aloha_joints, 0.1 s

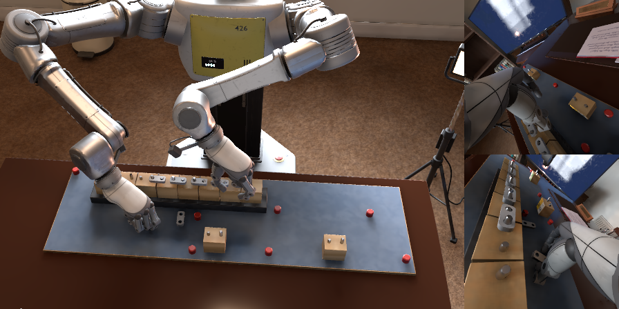R joints 97 66 -108 111 101 -22 -3, 652 -176 12, 2 4 -100, 51 86 5, 14, tips 16 29 122, 18 72 124, 7 47 80, -11 44 71. L joints 115 33 -99 99 97 -99 150, 639 50 136, 0 0 -100, -38 -93 0, 17, tips 16 -27 122, 18 -74 124, 7 -47 80, -11 -43 71. Torso joints 503. Base. Camera 1442 102 1116, -69 -5 -72, -7 100 1
[2.003, 0.571, -1.734, 1.733, 1.694, -1.732, 2.619, 0.17, 0.016, -0.027, 0.122, 0.018, -0.074, 0.124, 0.007, -0.047, 0.080, -0.011, -0.043, 0.071, 1.693, 1.153, -1.880, 1.935, 1.759, -0.386, -0.045, 0.13, 0.016, 0.029, 0.122, 0.018, 0.072, 0.124, 0.007, 0.047, 0.080, -0.011, 0.044, 0.071, 0.503, 0.000, 0.000, 0.000]

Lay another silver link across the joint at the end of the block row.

[2.002, 0.569, -1.734, 1.730, 1.694, -1.732, 2.617, 0.17, 0.016, -0.027, 0.122, 0.018, -0.074, 0.124, 0.007, -0.047, 0.080, -0.011, -0.043, 0.071, 1.690, 1.150, -1.882, 1.932, 1.756, -0.382, -0.043, 0.13, 0.016, 0.031, 0.122, 0.018, 0.070, 0.124, 0.007, 0.047, 0.081, -0.011, 0.044, 0.070, 0.503, 0.000, 0.000, 0.000]
